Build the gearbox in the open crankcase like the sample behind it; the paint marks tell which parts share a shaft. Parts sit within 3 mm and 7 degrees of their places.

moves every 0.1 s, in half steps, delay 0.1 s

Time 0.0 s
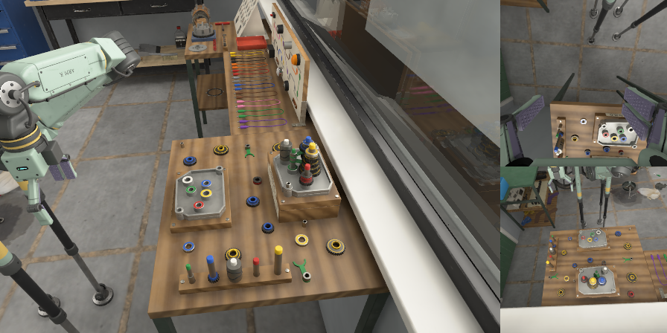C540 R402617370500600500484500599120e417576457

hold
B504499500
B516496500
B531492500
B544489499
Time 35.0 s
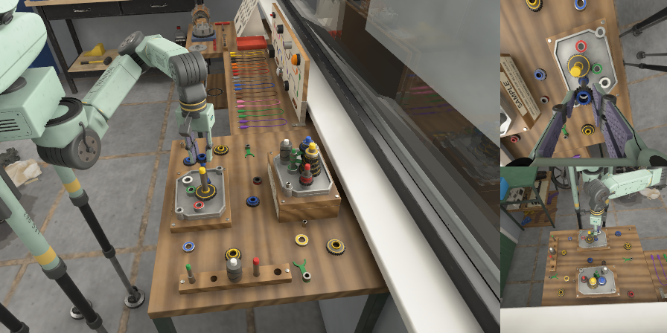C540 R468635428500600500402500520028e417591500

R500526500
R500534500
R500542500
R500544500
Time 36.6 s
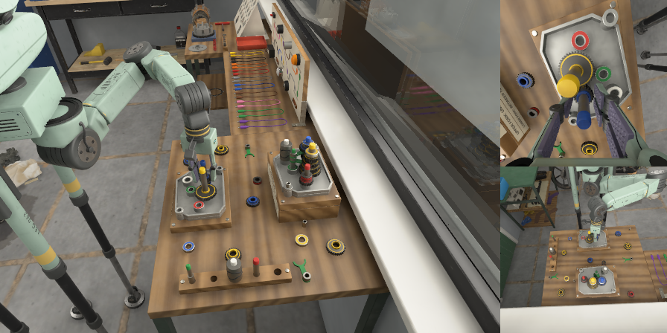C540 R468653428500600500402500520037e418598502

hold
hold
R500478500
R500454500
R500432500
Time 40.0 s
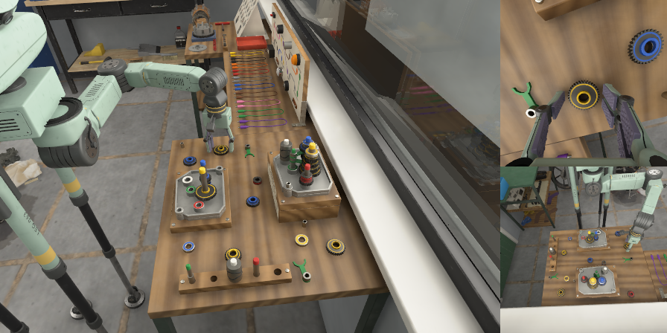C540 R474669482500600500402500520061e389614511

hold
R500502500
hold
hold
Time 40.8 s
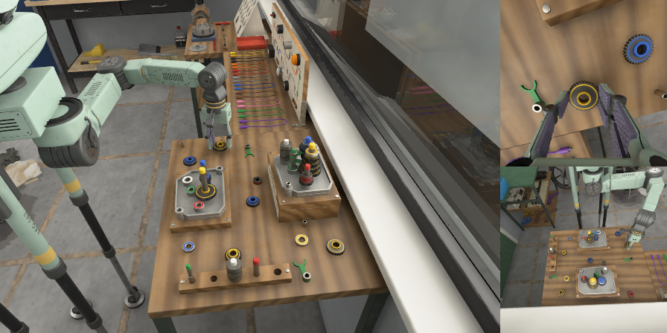C540 R474660480500600500402500520049e390610511

R495418440
R493428426
R495438413
R495446409
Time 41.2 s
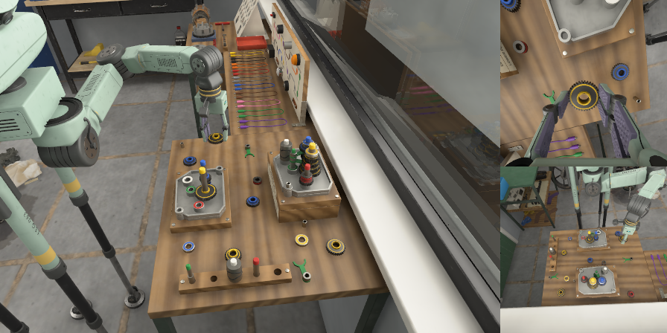C540 R473644464500600501402500520048e396599508

R494454406
R494456402
R494460402
R494462402
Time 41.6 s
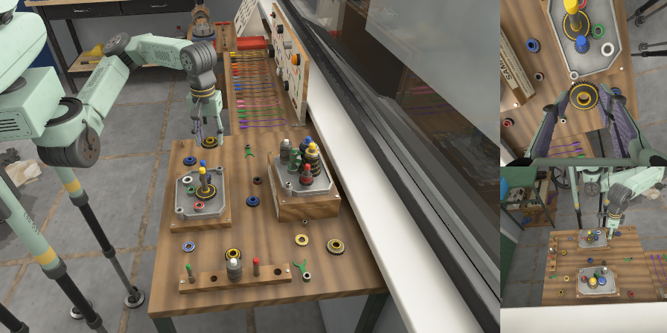C540 R471634444500600501402500520048e406590504

R495462400
R494466406
R495482418
R496498434e555504478
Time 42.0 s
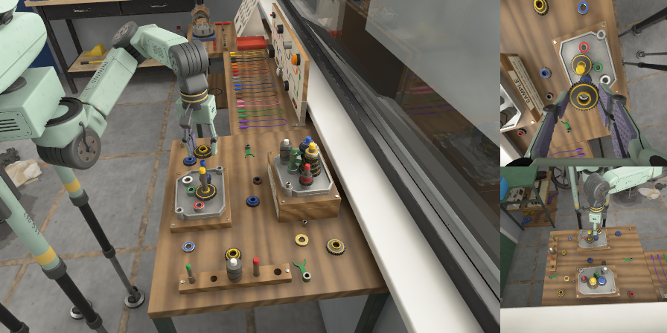C540 R470628423500600501402500520048e418581496

R498512457e545522490
R499520479e521516499
R498514495
R500504500
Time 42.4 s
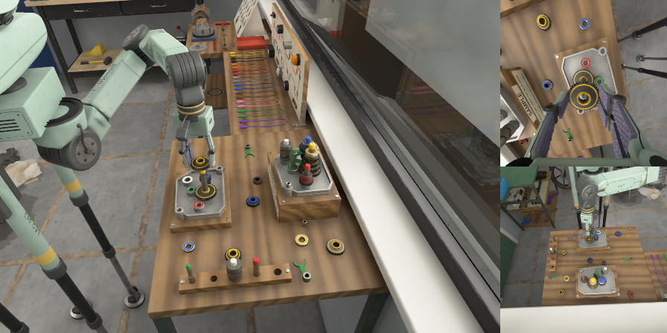C540 R469631417500600500402500520048e425584494

hold
hold
R500506500
R500512500
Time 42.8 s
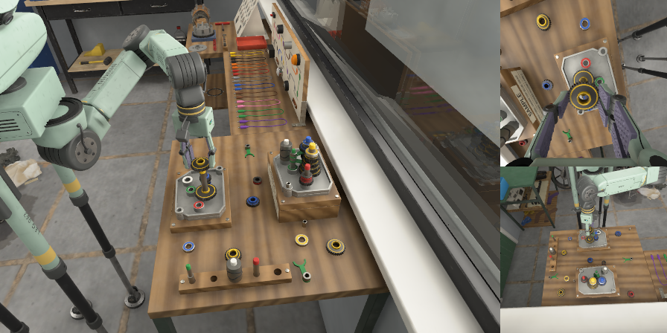C540 R469631417500600500402500520048e425584494

R501514498
R500514500
R500516500
R502518501
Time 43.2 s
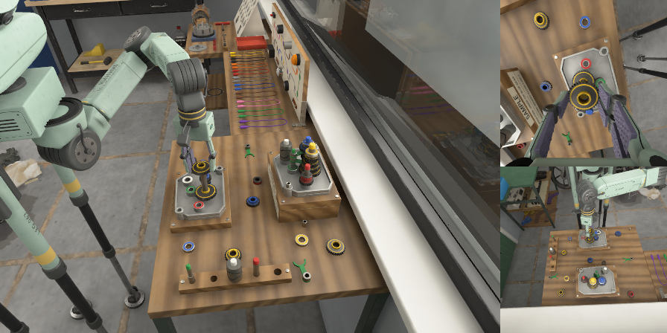C540 R469635417500600500402500520048e425586495

R500526500
R500534500
R500540500
R500544500
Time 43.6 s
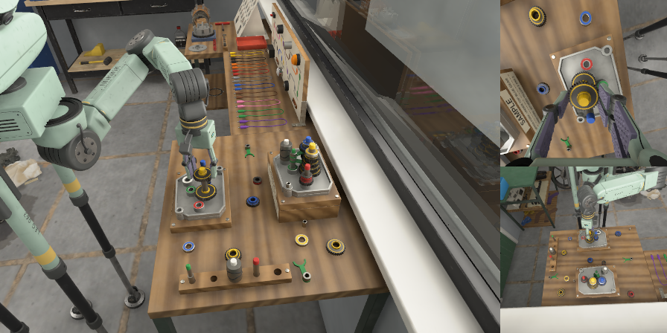C540 R469642417500600500402500520048e426589496

R500540500
R500536500
R500528500
R500520500
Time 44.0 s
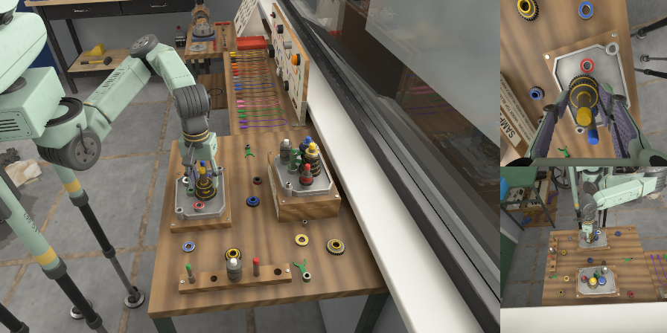C540 R469650417500600500402500520048e427592496

R498514499
R500510500
hold
hold
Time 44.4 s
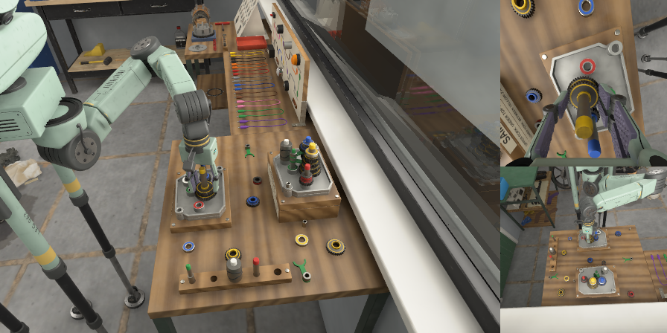C540 R469653417500600500402500520048e427593497

R500502500500500500510
R500502500500500500508
hold
hold
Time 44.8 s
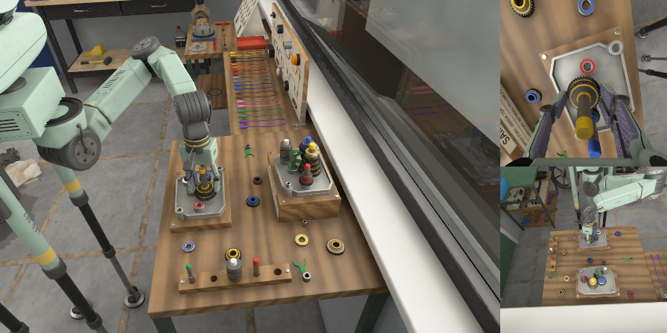C540 R469653417500600500402500520057e427593497

hold
hold
R500476500
R500452500
R500428500
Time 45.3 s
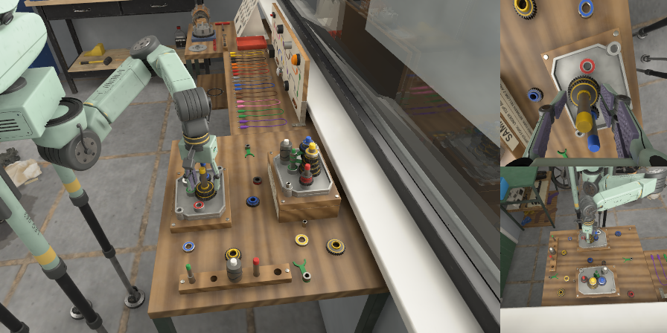C540 R469648417500600500402500520057e426591496

R502414501
R513416502
R526426501
R547454503
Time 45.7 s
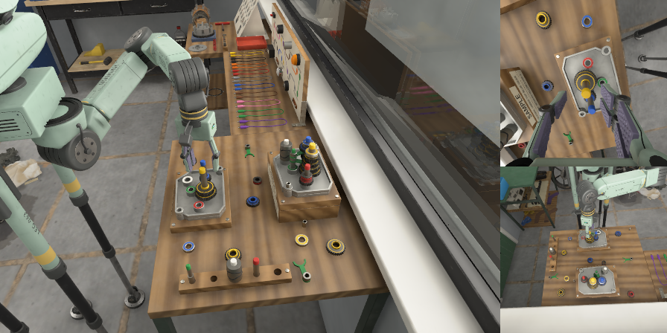C540 R472630417500600500402500520057e426584493

R564486504500500500497
R579520507
R586544506500500500495
R582562506
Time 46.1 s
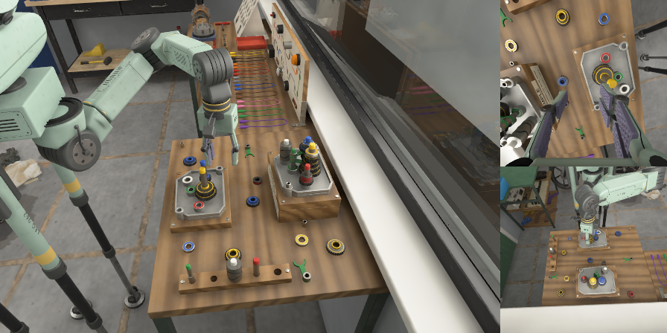C540 R488632418499600500402499520051e435586489

R573574504
R556584504
R539590503
R521584501
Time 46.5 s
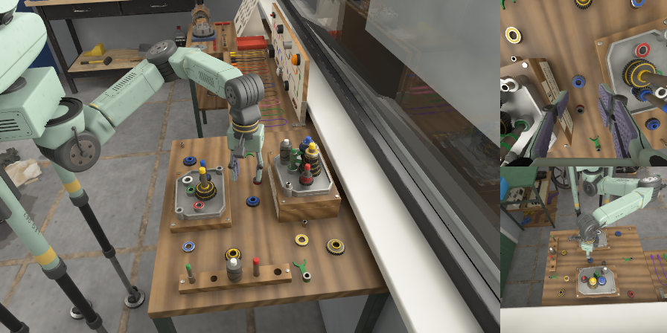C540 R501650419499600500402499520051e442595487

R509570500499500497497
R503552499
R500536500
R500518500
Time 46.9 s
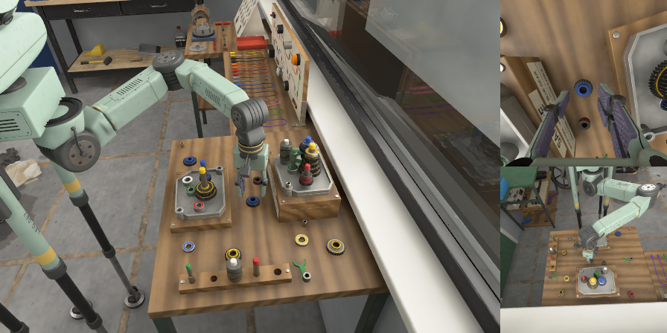C540 R502662419500600500402500520048e444601488

hold
hold
R500512500
R500526500
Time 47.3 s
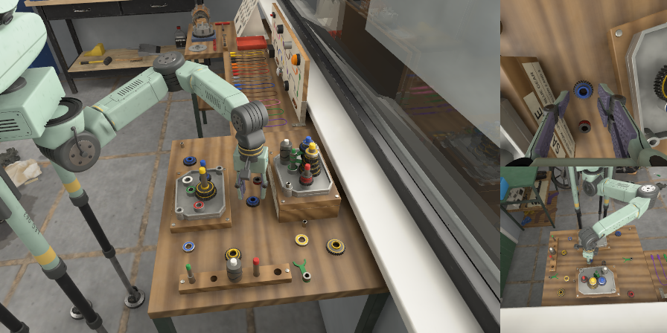C540 R502663419500600500402500520048e444601488

R500530500
R500524500
R500514500
R500508500500500500480
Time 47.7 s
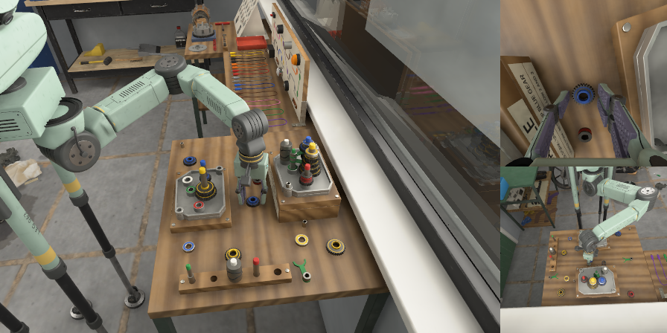C540 R502668419500600500402500520048e444604488

R500504500
hold
R500502500
hold
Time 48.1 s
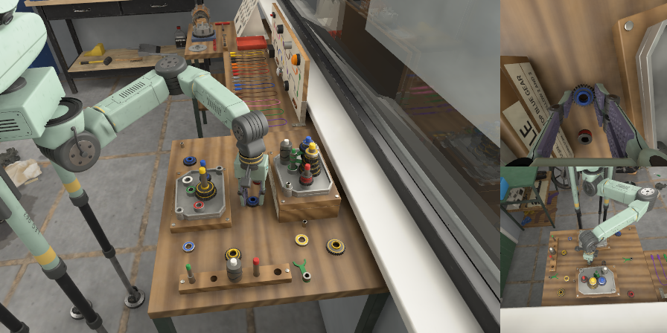C540 R502669419500600500402500520035e444604488

hold
hold
hold
R500476500500500500490
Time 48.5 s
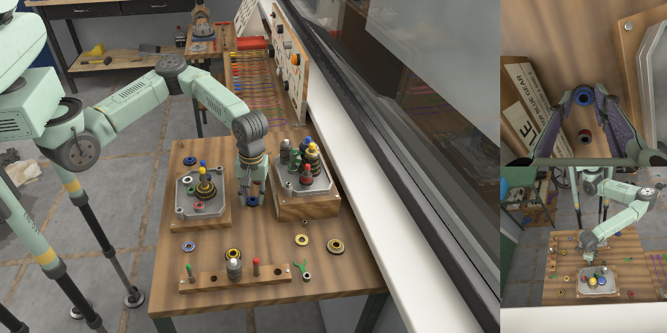C540 R502669419500600500402500520035e444604488

R500448500
R500420500
R495400502
R482396505
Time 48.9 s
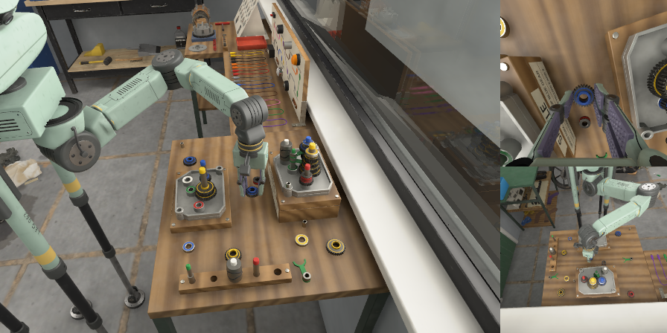C540 R502653419500600500402500520034e442597487

R465398508
R440412514
R420428519
R406448524
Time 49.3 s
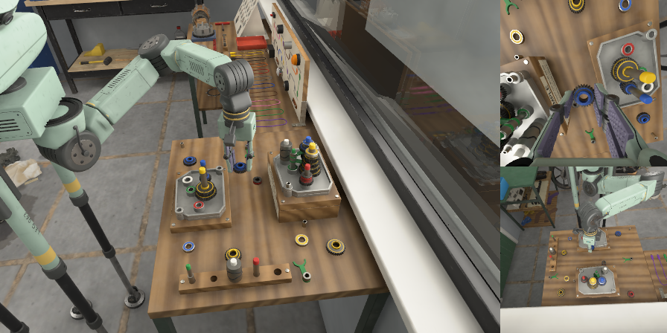C540 R490634422501600500402501520034e433587491

R404466525
R412486522
R427500518
R453516511
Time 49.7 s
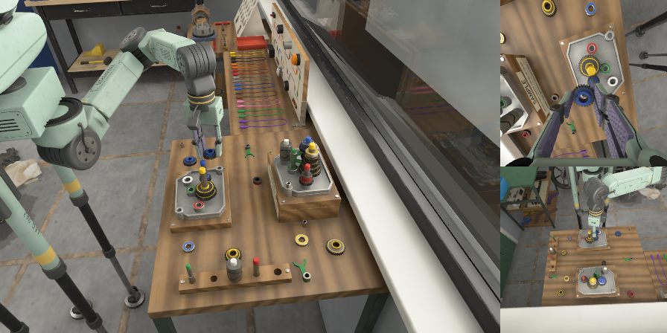C540 R471629427501600500402501520034e418587498

R478524505
R492518503
hold
hold
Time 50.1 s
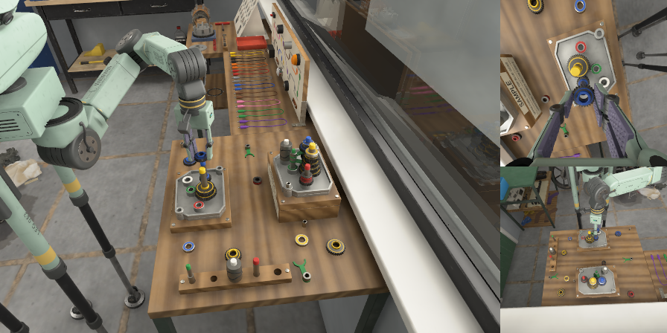C540 R468633428500600500402500520034e416589500

hold
R503506499
R503512499
R503514499
R500514500
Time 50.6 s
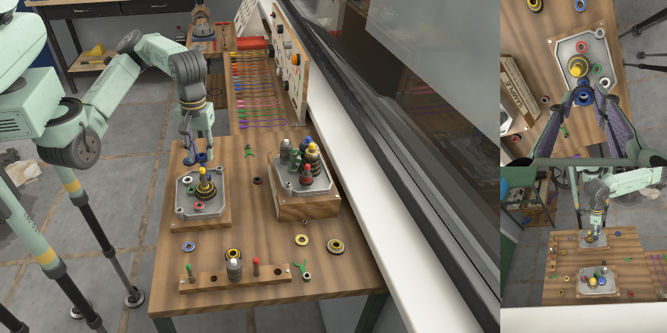C540 R468634428500600500402500520034e417589500

R500516500
R500518500
R500526500
R500532500
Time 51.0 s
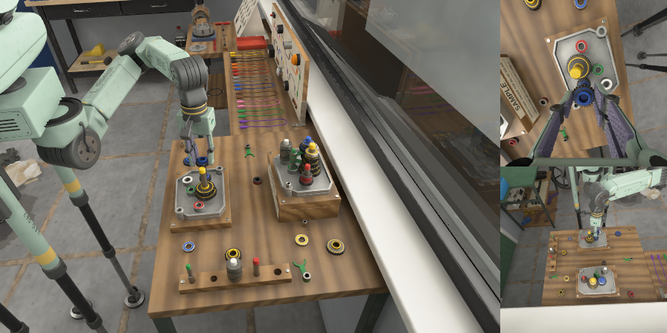C540 R468638428500600500402500520034e417591501

R500534500
R500532500
R500526500
R500522500
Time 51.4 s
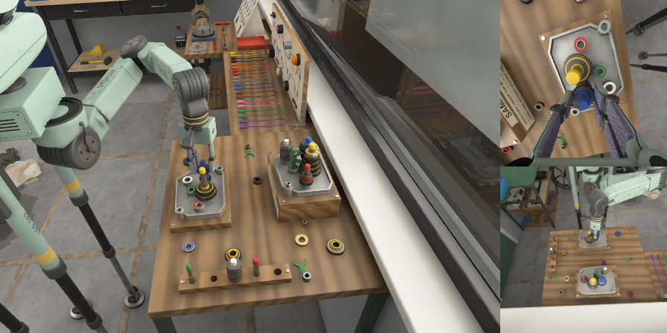C540 R468646428500600500402500520034e417595502

R500516500
R500510500
hold
R500502500
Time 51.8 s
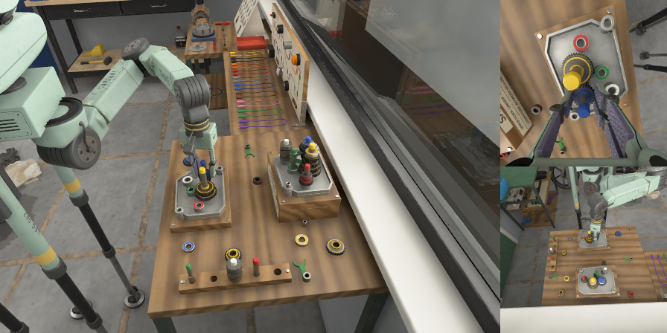C540 R468649428500600500402500520034e417596502

hold
hold
R500502500500500500510
R500502500500500500508
hold
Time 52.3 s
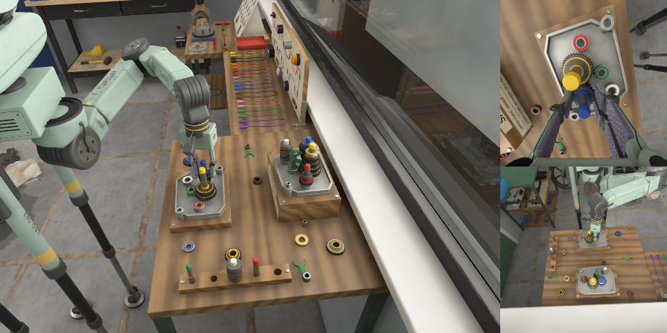C540 R468649428500600500402500520040e417596502

hold
hold
hold
R500478500
R500454500
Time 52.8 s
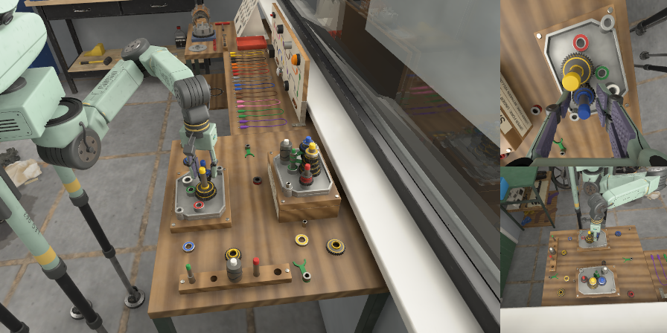C540 R468647428500600500402500520043e417595502

R500432500
R499420497
R499424488
R500438476e513458477
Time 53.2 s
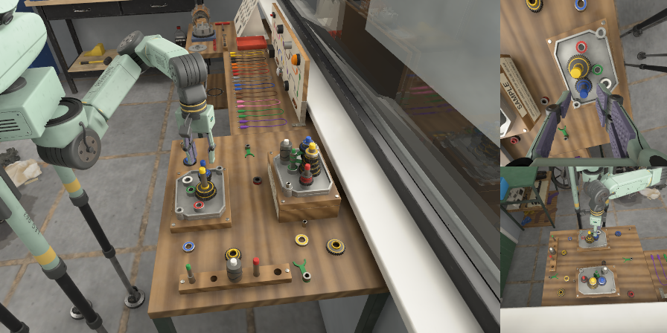C540 R468631427500600499402500520042e417588499

R500464449502502501500
R499488424502502501494
R499508409500502500500e572488457
R500520402498504499489e585508452
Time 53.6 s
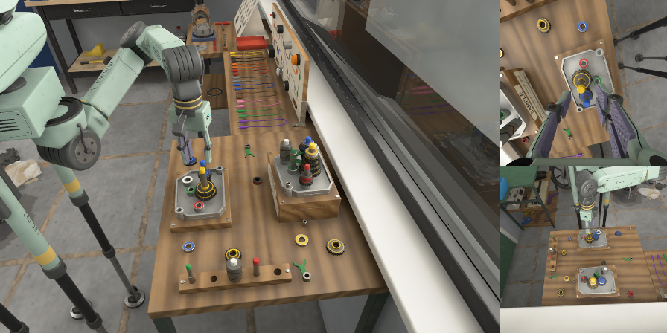C540 R468627412500600501402500521038e428581491

R500526398498504499500e596520444
R500526398500504500494e595520435
R499524400500504500500e581506428
R498526397498504499493e575506423
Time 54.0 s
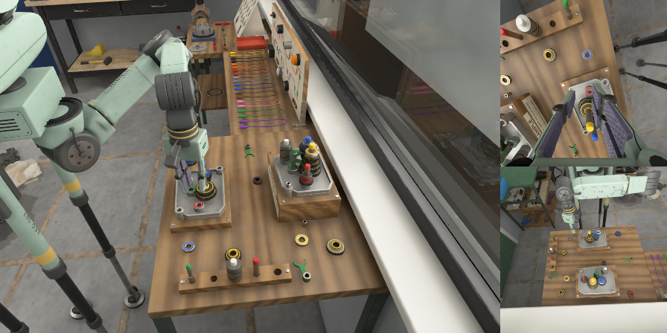C540 R467633390499600501403499524025e447584476

R500526402e564506422
R500526402498504499500e567522417
R501528405e565534416
R499530409498504499500e552524414
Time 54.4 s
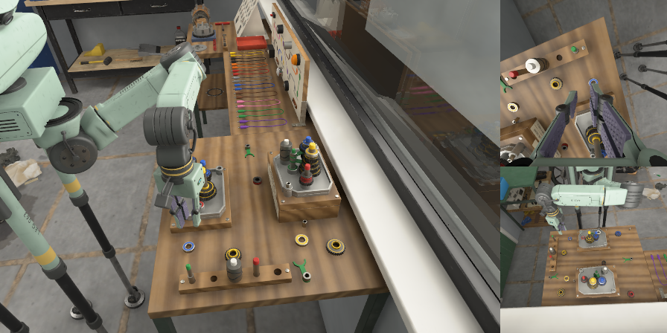C540 R467639368500600501404500527021e462588457

R500528422
R500524440
R501522461
R501518479
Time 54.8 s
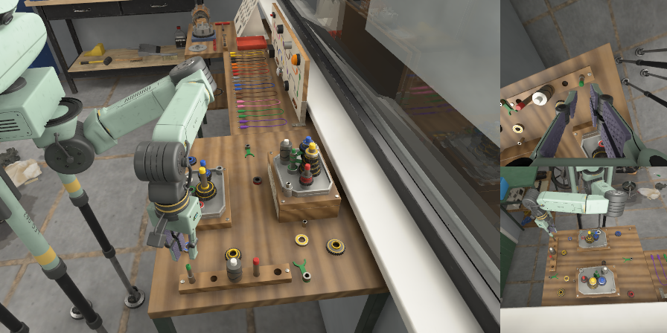C540 R467644354500600501404500528021e467589444

R500510491
hold
R500500500
hold
R500504500
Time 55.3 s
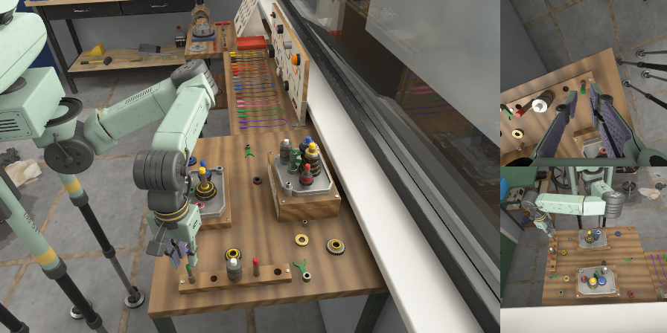C540 R467646353500600500404500528021e468590443

R502518501
R502534501
R500540500
R501534498
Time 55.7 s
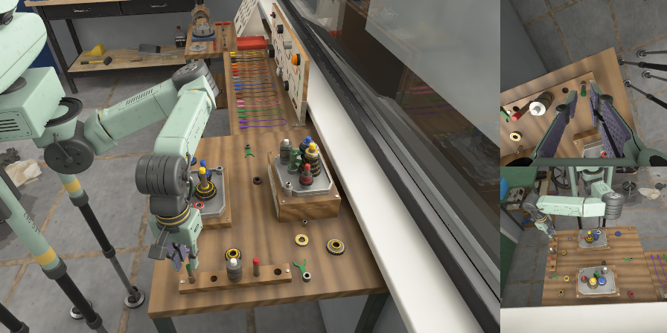C540 R467651353500600500404500528021e469592443

R500520500
R500510500500500500479
hold
R500502500
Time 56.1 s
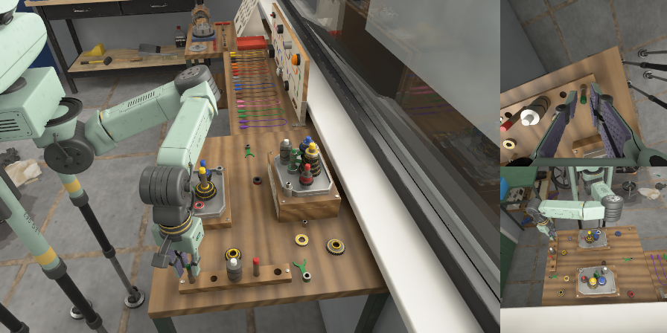C540 R467655353500600500404500528019e469594443

R500502500
hold
hold
hold
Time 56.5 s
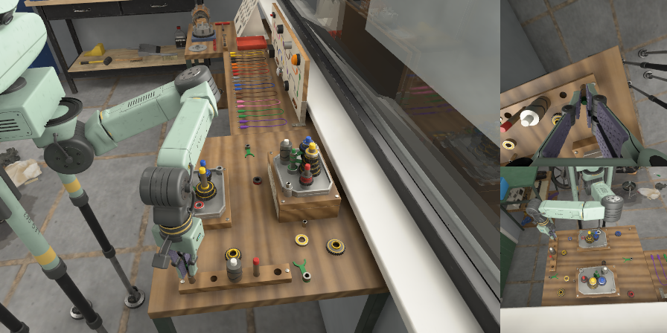C540 R467655353500600500404500528007e469594443

hold
R500490500
R500478500
R500468500
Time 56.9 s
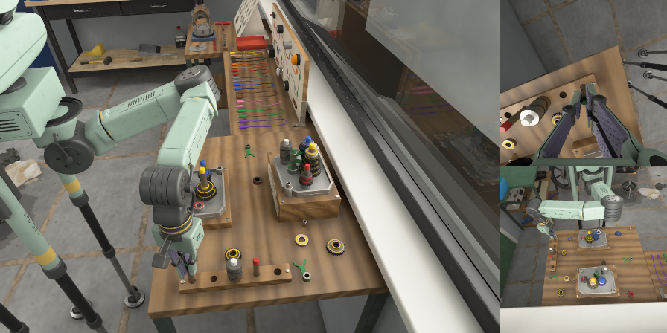C540 R467654353500600500404500528006e469593443

R499460502
R493450514
R486444529
R475452557
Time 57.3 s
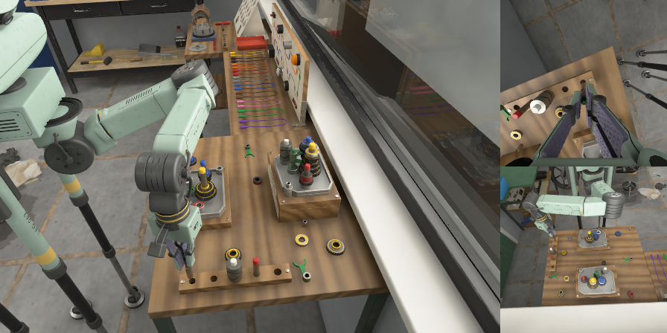C540 R466644355500600500404500528006e466588446

R464464580
R459478596
R460488603
R468492604
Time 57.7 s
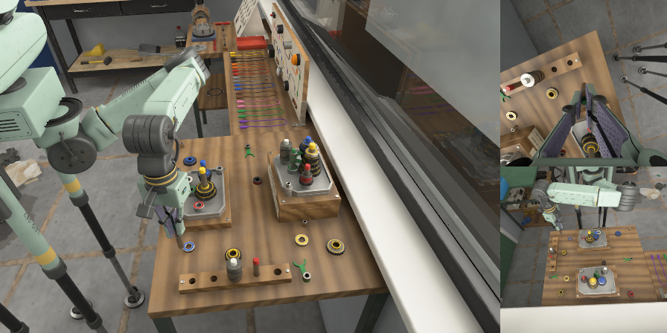C540 R459637373501600500404501528006e457588466

R478492607
R488494608
R497494609e412516591
R507496610e400508583
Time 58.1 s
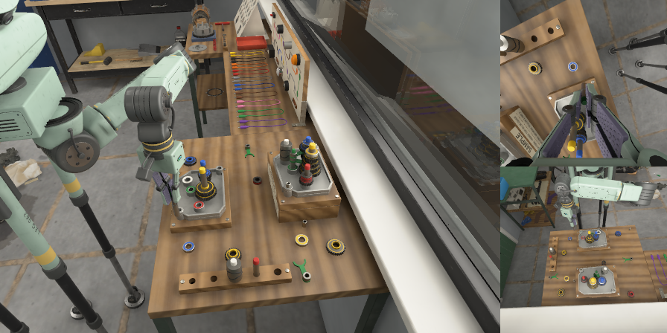C540 R455635396501600499404501528006e441593487

R512498605e396500570
R511510587e412508553
R510520571e426504538
R506526543e447494523
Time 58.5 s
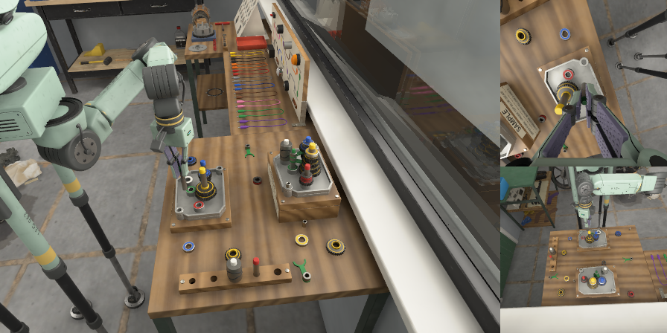C540 R457636417500600500404500528006e422595500

R503524521e471494510
R501514507e489498504
hold
R500500500
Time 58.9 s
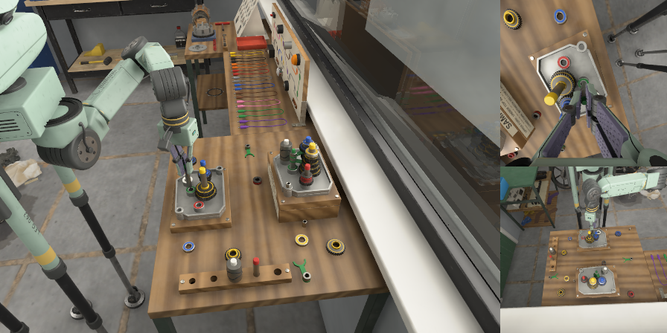C540 R458640421500600500404500528006e418594501

hold
hold
R501504498
R501508498
R501510498
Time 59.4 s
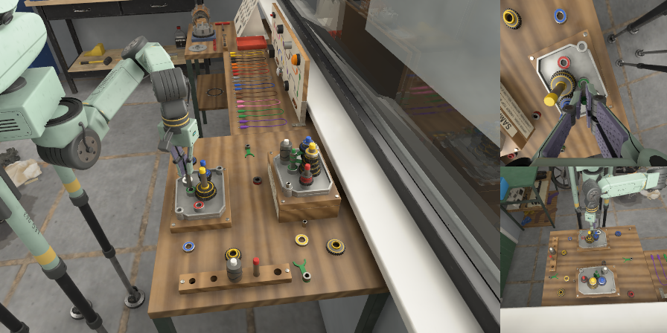C540 R458641421500600500404500528006e419594501

R500510500
R500510500
R500510500
R500510500
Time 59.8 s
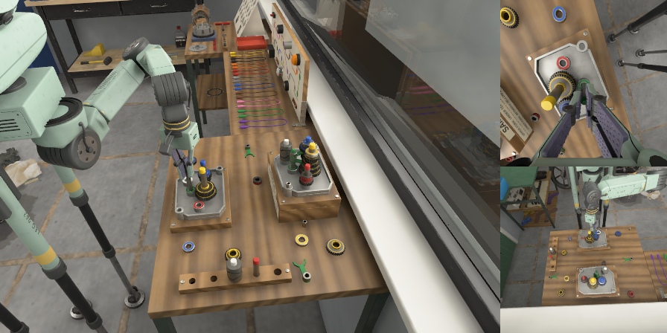C540 R458644421500600500404500528006e419595501

R500510500
R500510500
R500508500
R500510500
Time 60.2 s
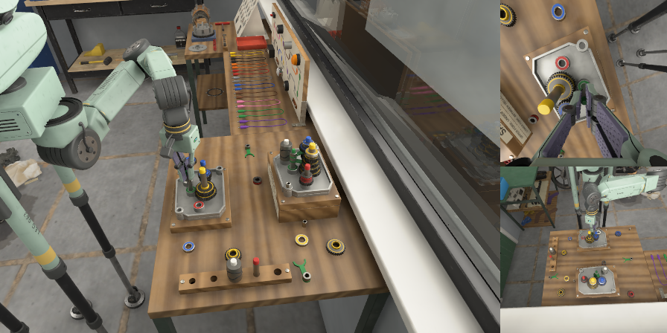C540 R458646421500600500404500528006e419596502

R500510500
hold
hold
hold
R498500499500500500510
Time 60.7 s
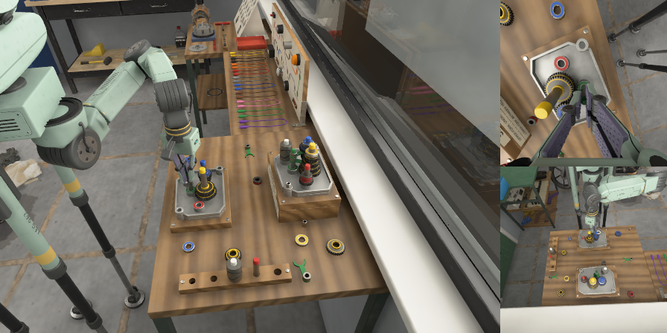C540 R458647421500600500404500528006e419597502

hold
hold
hold
hold
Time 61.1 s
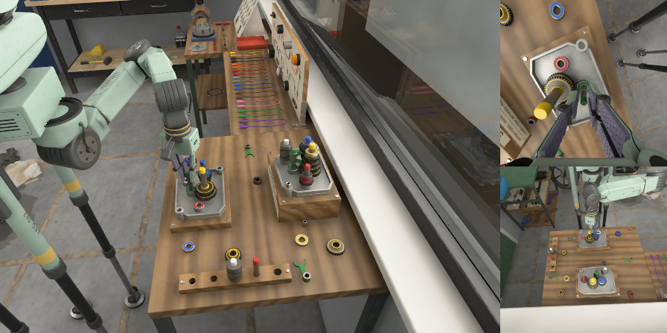C540 R458647421500600500404500528016e419597502

hold
hold
hold
hold
R500478500
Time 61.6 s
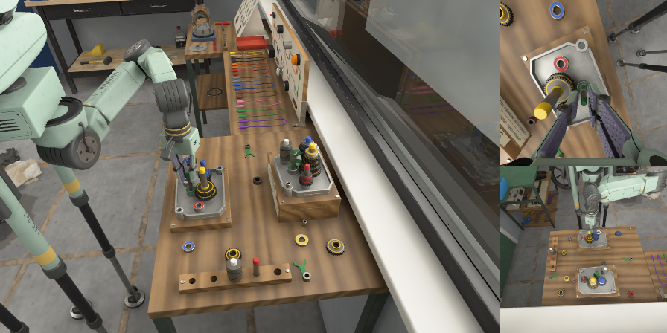C540 R458647421500600500404500528016e419597502

R500452500
R500432500
R503426504
R511440519500498500500
